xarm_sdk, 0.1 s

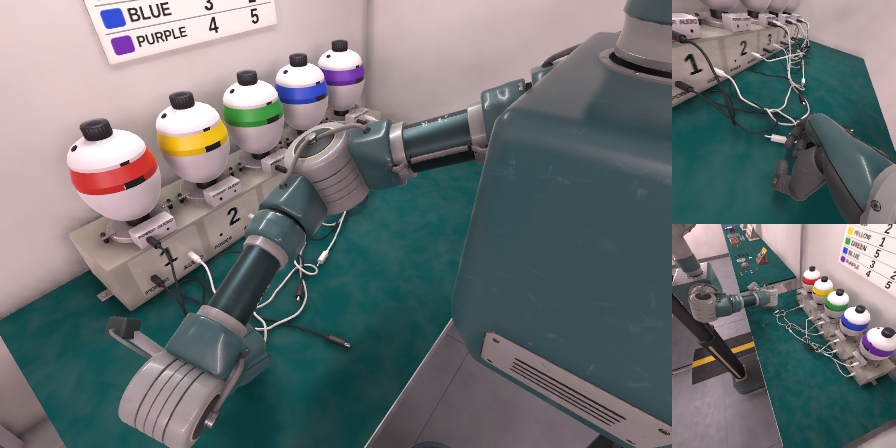R 405 168 20, 40 4 -91, 12 -99 1, 9, tips 17 30 105, 18 65 106, 6 43 73, -10 40 65, -21 39 59. Base. Camera 63 287 538, 51 -59 -62, -77 -64 -3
arm.set_servo_cartesian([405.1, 167.6, 20.4, 179.5, -23.9, 7.2])
arm.set_gripper_position(79)
arm.move_thumb(17.3, 30.2, 104.8)
arm.move_index(17.7, 64.8, 105.9)
arm.move_middle(6.1, 43.4, 72.5)
arm.move_ring(-9.6, 39.9, 64.8)
arm.move_little(-20.9, 39.0, 58.5)
base.move(0.0, 0.0, 0.0)

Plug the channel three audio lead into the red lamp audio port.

arm.set_servo_cartesian([410.2, 156.4, 24.6, 179.3, -24.7, 9.8])
arm.set_gripper_position(87)
arm.move_thumb(17.2, 28.2, 105.9)
arm.move_index(17.3, 65.6, 107.0)
arm.move_middle(7.0, 43.5, 73.8)
arm.move_ring(-10.6, 39.9, 65.7)
arm.move_little(-20.9, 39.0, 59.1)
base.move(-0.1, 0.1, 0.0)
